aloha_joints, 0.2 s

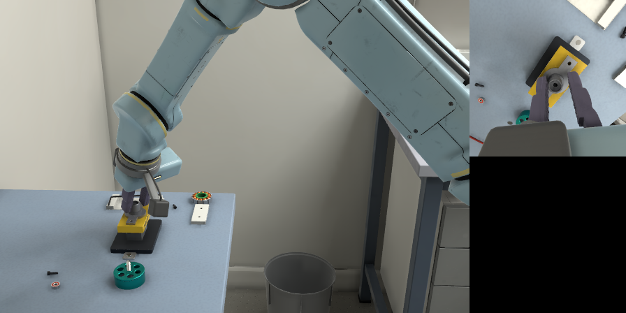R joints 23 42 -9 98 -4 21 10, 584 -308 69, 28 -26 -92, -69 -72 0, 24. Torso joints 532. Base. Camera 360 487 502, 6 -92 -40, -100 -6 -1
[0.395, 0.735, -0.156, 1.716, -0.076, 0.364, 0.169, 0.33, 0.532, 0.000, 0.000, 0.000]

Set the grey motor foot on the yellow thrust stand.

[0.392, 0.717, -0.159, 1.709, -0.085, 0.393, 0.161, 0.33, 0.532, 0.000, 0.000, 0.000]
